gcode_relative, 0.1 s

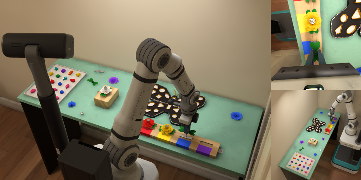R 414 -152 76, 0 -1 -100, 100 0 0, 14. Base. Camera -612 -449 1267, 66 36 -66, 44 -90 -5

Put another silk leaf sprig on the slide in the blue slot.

G91 G1 X-0.3 Y0.9 Z-1.2 A0.0 B0.0 C0.0 S6.8
